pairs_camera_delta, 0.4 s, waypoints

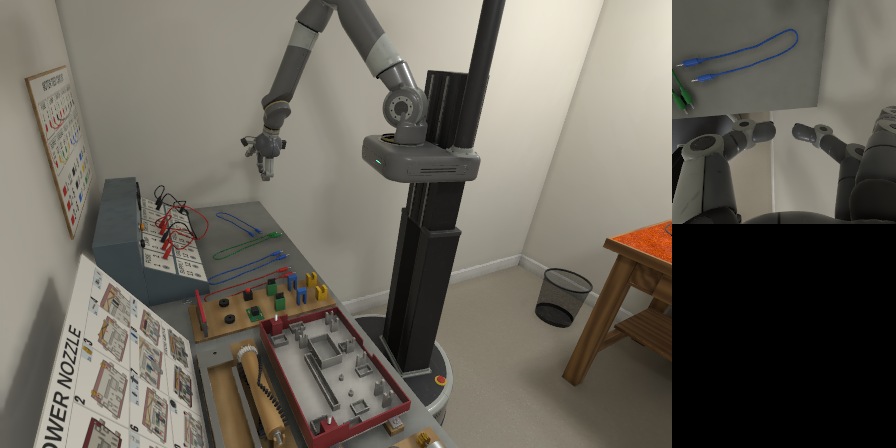R -286 -192 1371, -30 74 60, -38 -67 64, 19, tips 0 -22 158, 30 123 158, 0 20 160, -30 124 157. Base. Camera 609, 6 -90 -43

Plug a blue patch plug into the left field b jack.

position x=+4 y=+23 z=-13 rotation rx=-10.1 ry=+22.0 rz=+4.4 grip=+1 thumb thumb_x=+0 thumb_y=+0 thumb_z=+0 index index_x=+0 index_y=+3 index_z=-3 middle middle_x=+0 middle_y=+1 middle_z=+0 ring ring_x=+0 ring_y=+0 ring_z=+0 | base forward=+0 left=+0 turn_left=+0.0
